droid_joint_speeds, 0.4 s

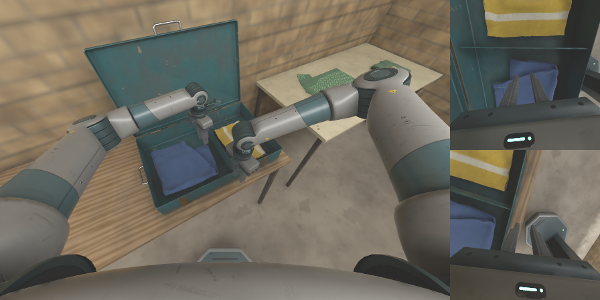R joints 84 22 -115 116 -108 69 -28, 464 -60 161, 0 0 -100, -80 -60 0, 31. L joints 65 22 -77 80 66 -89 3, 664 105 161, 0 0 -100, -80 -60 0, 30. Torso joints 874. Base. Head 0 54. Camera 131 0 809, 59 0 -81, 0 -100 0

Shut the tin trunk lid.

[0.01, 0.06, -0.01, 0.06, -0.01, 0.00, 0.02, 0.76, 0.06, 0.02, 0.02, 0.08, 0.00, -0.06, 0.04, 0.76, 0.000, 0.000, 0.000, 0.000, 0.00, 0.00]
